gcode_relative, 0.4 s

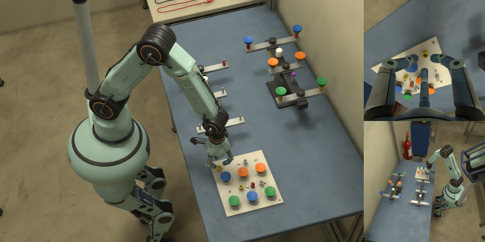R 323 -223 72, 0 0 -100, 83 56 0, 31, tips 0 -23 146, 20 11 147, -20 12 147. Base. Camera 95 -1209 1597, 7 62 -78, 97 -23 -9

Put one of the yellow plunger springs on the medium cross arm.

G91 G1 X1.1 Y1.3 Z-32.8 A0.0 B0.0 C0.0 S30.7
